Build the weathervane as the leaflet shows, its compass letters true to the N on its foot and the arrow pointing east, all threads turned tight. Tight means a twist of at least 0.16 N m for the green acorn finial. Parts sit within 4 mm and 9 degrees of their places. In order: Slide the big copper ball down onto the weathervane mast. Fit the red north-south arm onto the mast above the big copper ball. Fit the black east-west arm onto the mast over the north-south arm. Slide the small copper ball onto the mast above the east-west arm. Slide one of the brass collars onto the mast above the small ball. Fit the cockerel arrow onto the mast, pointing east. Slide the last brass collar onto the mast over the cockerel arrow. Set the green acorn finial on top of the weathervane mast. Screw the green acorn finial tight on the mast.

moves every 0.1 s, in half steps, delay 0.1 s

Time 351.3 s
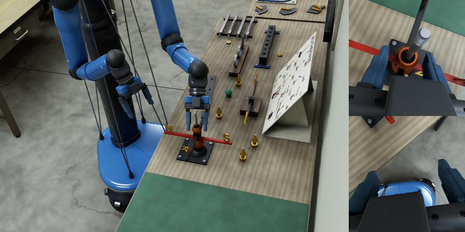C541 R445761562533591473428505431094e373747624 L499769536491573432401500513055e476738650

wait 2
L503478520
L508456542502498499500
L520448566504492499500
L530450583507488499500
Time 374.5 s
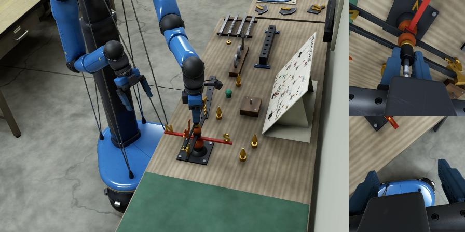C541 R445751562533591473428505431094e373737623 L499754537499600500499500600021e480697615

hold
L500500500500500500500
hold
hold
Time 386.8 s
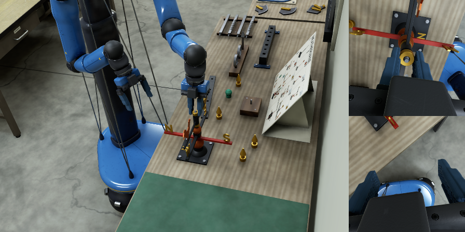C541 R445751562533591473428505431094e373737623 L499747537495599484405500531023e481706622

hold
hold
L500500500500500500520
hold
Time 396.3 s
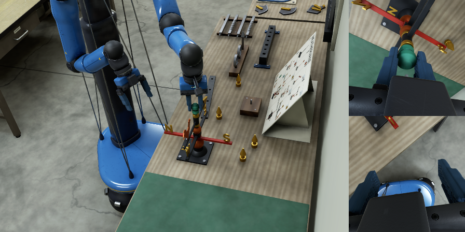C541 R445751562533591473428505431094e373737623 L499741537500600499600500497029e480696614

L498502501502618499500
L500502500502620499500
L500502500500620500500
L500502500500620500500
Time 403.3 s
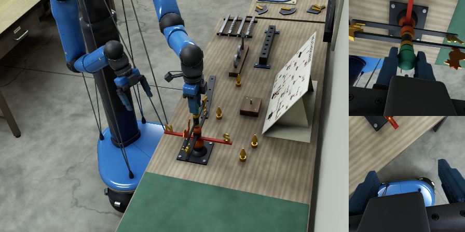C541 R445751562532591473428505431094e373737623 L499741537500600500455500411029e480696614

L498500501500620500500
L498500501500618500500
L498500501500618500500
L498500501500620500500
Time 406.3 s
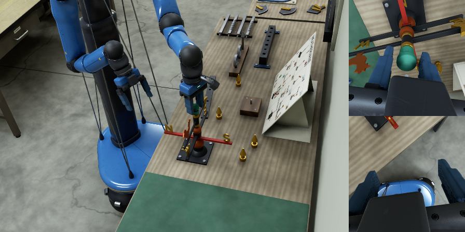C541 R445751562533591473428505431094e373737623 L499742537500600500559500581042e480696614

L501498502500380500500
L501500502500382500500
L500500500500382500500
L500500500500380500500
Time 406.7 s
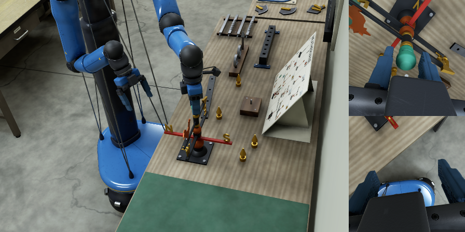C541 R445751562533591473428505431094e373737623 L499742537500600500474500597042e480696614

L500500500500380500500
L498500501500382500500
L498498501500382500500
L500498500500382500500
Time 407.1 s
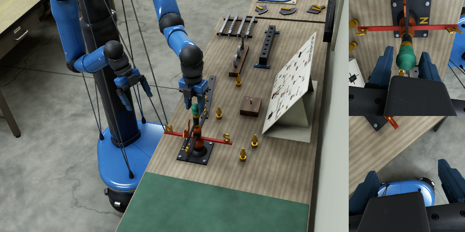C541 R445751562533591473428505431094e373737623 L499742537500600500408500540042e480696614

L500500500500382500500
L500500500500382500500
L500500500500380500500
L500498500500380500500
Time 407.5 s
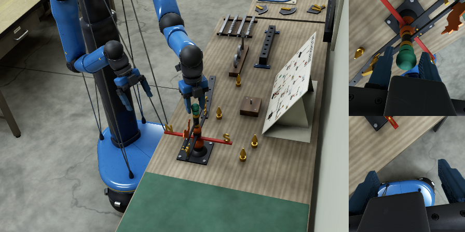C541 R445751562533591473428505431094e373737623 L499742537500600500412500453042e480696614

L498500501500382500500
L498500501498382501500
L500500500498382501500
L500498500500382500500
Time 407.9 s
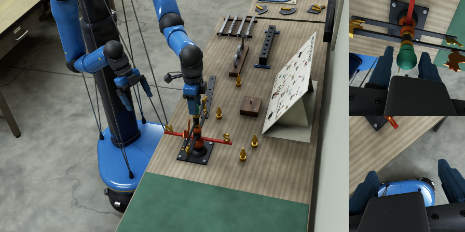C541 R445751562533591473428505431094e373737623 L499742537500600500482500402042e480696614

L500498500500380500500
L500500500500388500460
L500500500500432500460
L500498500500476500460
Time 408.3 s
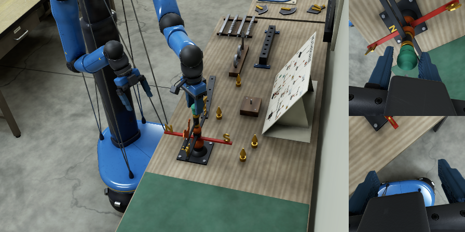C541 R445751562533591473428505431094e373737623 L499742537500600500560500420042e480696614

hold
L500500500500500500462
hold
L498500501500510500500
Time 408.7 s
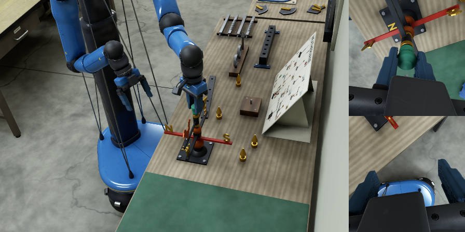C541 R445751562533591473428505431094e373737623 L499742537500600500564500423029e480696614

L500500503500550500500
L500500503500594500500
L498500501500616500500
L498500501500618500500
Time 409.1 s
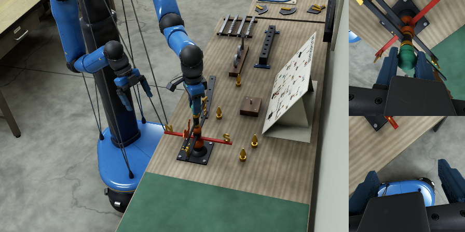C541 R445751562533591473428505431094e373737623 L499742537500600500521500402029e480696614

L500500500500618500500
L500500500500620500500
L500500500500620500500
L500500500500618500500
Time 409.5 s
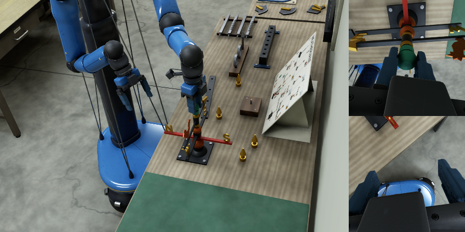C541 R445751562533591473428505431094e373737623 L499742537500600500436500423029e480696614

L500500500500618500500
L500500500500620500500
L500500500500620500500
L498500501500618500500
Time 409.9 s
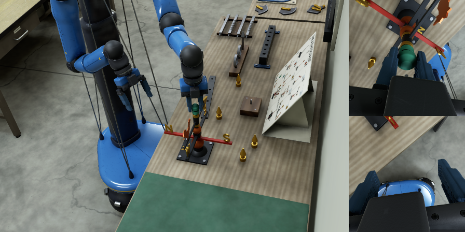C541 R445751562533591473428505431094e373737624 L499742537500600501400500502029e480695613

L498500501499618498500
L498500501500620500500
L498500501500620500500
L498500501499620498500
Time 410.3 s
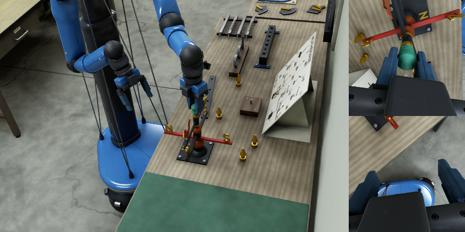C541 R445751562532591473428505431094e373737623 L499742537500600500439500579029e480696614

L498500501500618500500
L498500501500618500500
L498500501500620500500
L498500501500620500500
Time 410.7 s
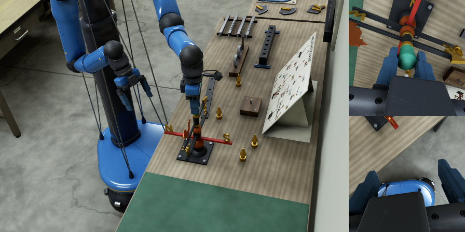C541 R445751562532591473428505431094e373737623 L499742537500600500524500597029e480696614

L498500501500618500500
L498500501500610500500
L498500501500570500500
hold
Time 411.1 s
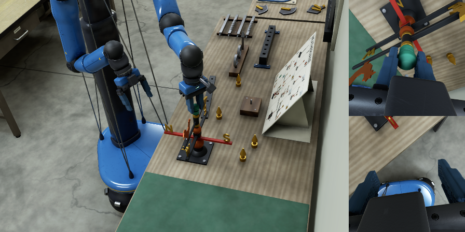C541 R445751562532591473428505431094e373737623 L499742537500600500588500548029e480696614

hold
L498500501500500500500
hold
L498500501500500500513
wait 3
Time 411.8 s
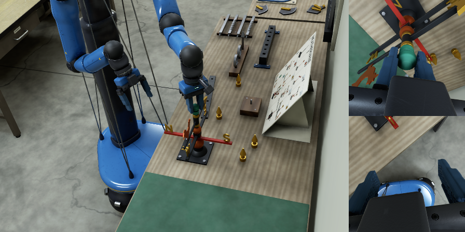C541 R445751562532591473428505431094e373737623 L499742537500600500590500544029e480696614

hold
hold
L500498500500492500500
L500498500500450500500
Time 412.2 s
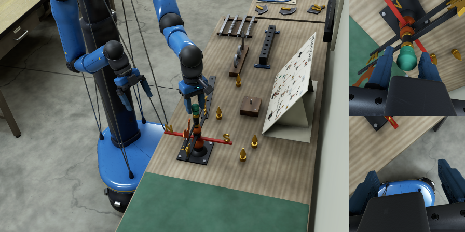C541 R445751562533591473428505431094e373737623 L499742537500600500590500545042e480696614

L500498500500404500500
L500500500500386500500
L501500502500382500500
L501500502500380500500
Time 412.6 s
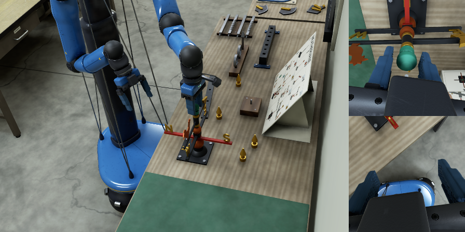C541 R445751562533591473428505431094e373737623 L499742537500600500540500592042e480696614

L500500500500382500500
L500498500500382500500
L498498501500382500500
L498500501500382500500
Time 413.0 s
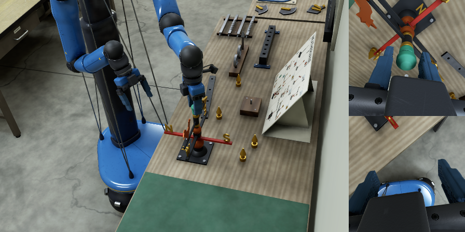C541 R445751562533591473428505431094e373737623 L499742537500600500453500588042e480696614

L500500500500380500500
L500498500500380500500
L500500500500382500500
L500500500500382500500
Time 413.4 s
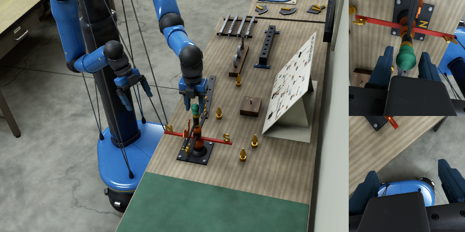C541 R445751562533591473428505431094e373737623 L499742537500600501402500518042e480696614

L500500500498382501500
L498500501498382501500
L498500501500380500500
L500498500500380500500
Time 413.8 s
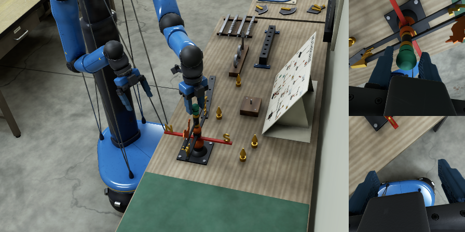C541 R445751562533591473428505431094e373737623 L499742537500600500424500434042e480696614

L500498500500382500500
L500500500500382500500
L500500500498382501500
L500498500498382501500
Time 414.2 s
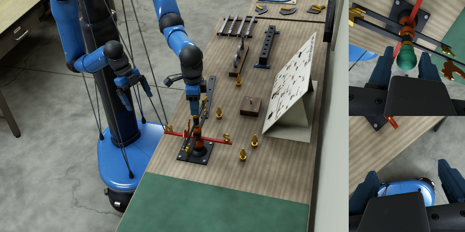C541 R445751562533591473428505431094e373737623 L499742537500600500504500400042e480696614

L501498502500390500460
L500498500500430500460
L500500500500476500460
hold
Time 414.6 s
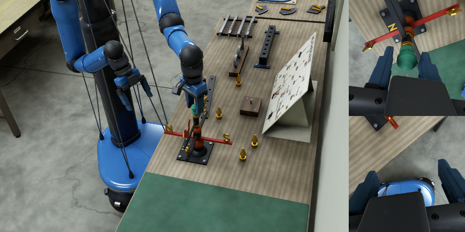C541 R445751562533591473428505431094e373737623 L499742537500600500563500423042e480696614

L500500500500500500500
L498500501500500500470
L498500501500508500500
L498500501500550500500
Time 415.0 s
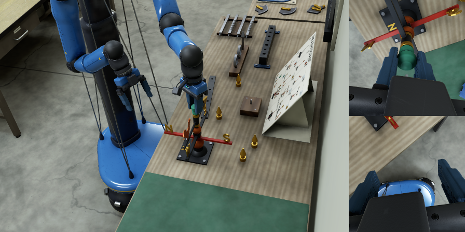C541 R445751562533591473428505431094e373737623 L499742537500600500563500422029e480696614

L498500501500594500500
L498500501500614500500
L498500501500618500500
L498500501500620500500
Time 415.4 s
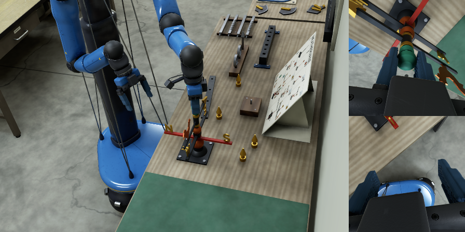C541 R445751562532591473428505431094e373737623 L499742537500600500499500400029e480696614

L498500501500620500500
L498500501500618500500
L498500501500618500500
L498500501500620500500
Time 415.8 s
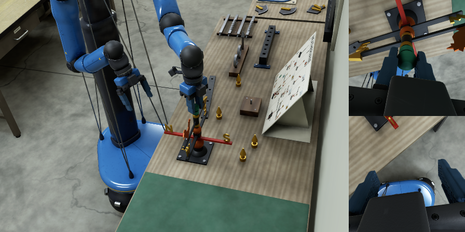C541 R445751562532591473428505431094e373737623 L499742537500600500421500439029e480696614

L498500501500620500500
L498500501500618500500
L498500501500618500500
L498500501499620498500
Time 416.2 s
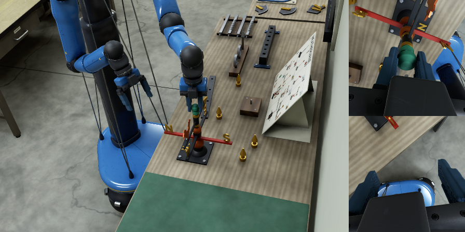C541 R445751562532591473428505431094e373737623 L499742537500600500403500523029e480696614

L498500501499620498500
L498500501500618500500
L498500501499618498500
L498500501499620498500
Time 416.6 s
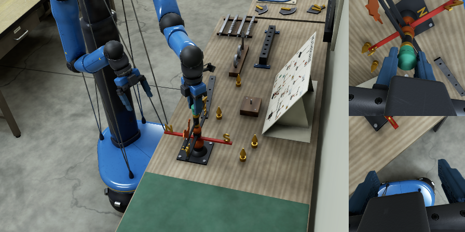C541 R445751562532591473428505431094e373737623 L499742537500600500458500591029e480696614

L498500501500620500500
L498500501500620500500
L498500501500618500500
L498500501500618500500
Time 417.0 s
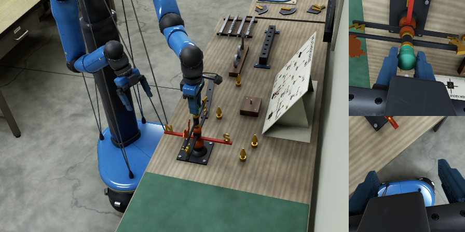C541 R445751562532591473428505431094e373737623 L499742537500600500545500589029e480696614

L498500501500610500500
L498500501500570500500
hold
L498500501500504500500
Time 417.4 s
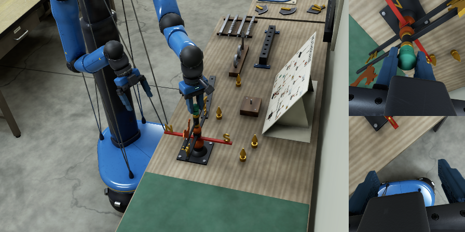C541 R445751562532591473428505431094e373737623 L499742537500600500590500544029e480696614

hold
hold
L498500501500498500513
hold
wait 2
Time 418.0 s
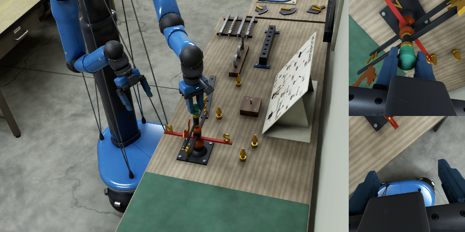C541 R445751562532591473428505431094e373737623 L499742537500600500590500544029e480696614

hold
hold
L500498500500492500500
L502498499500450500500
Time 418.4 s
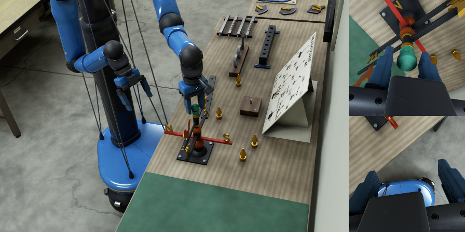C541 R445751562533591473428505431094e373737623 L499742537500600500589500545042e480696614

L500498500500406500500
L500500500500386500500
L500500500500382500500
L500498500500380500500
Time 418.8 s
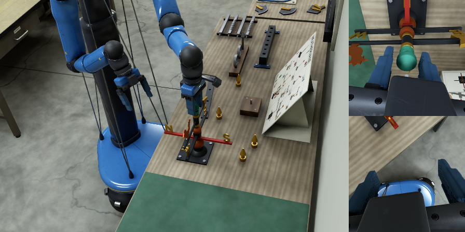C541 R445751562533591473428505431094e373737623 L499742537500600500540500592042e480696614

L501498502500380500500
L501500502500382500500
L500500500500382500500
L498500501500382500500
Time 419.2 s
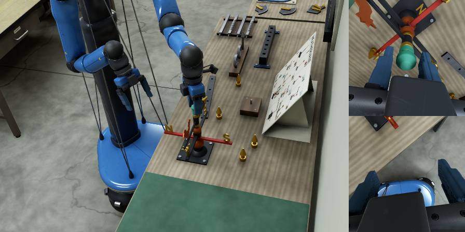C541 R445751562533591473428505431094e373737623 L499742537500600500453500588042e480696614

L498498501500380500500
L500500500500380500500
L500500500500382500500
L500500500500382500500
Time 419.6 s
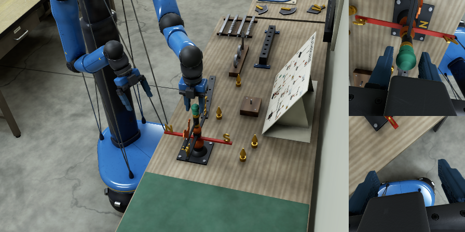C541 R445751562533591473428505431094e373737623 L499742537500600500402500518042e480696614

L500498500500382500500
L500498500498380501500
L498500501498380501500
L498500501500382500500
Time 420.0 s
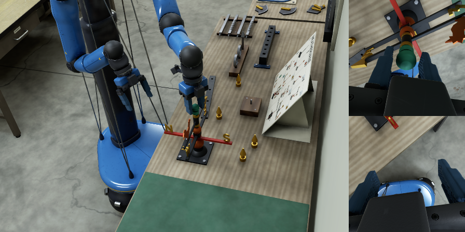C541 R445751562533591473428505431094e373737623 L499742537500600500425500434042e480696614

L500500500500382500500
L500500500498380501500
L500500500498382501500
L500498500500382500500
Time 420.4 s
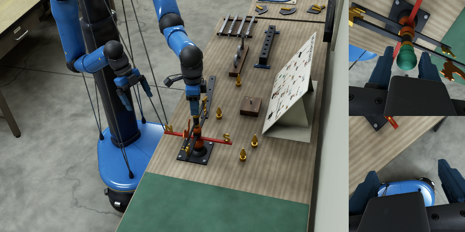C541 R445751562533591473428505431094e373737623 L499742537500600500505500400042e480696614

L500498500500390500460
L500500500500432500460
L500500500500476500460
hold
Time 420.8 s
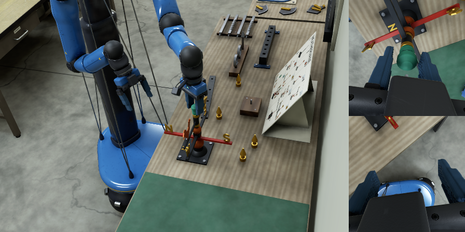C541 R445751562533591473428505431094e373737623 L499742537500600500563500422042e480696614

L500498500500500500461
hold
L498498501500508500500
L498498501500550500500
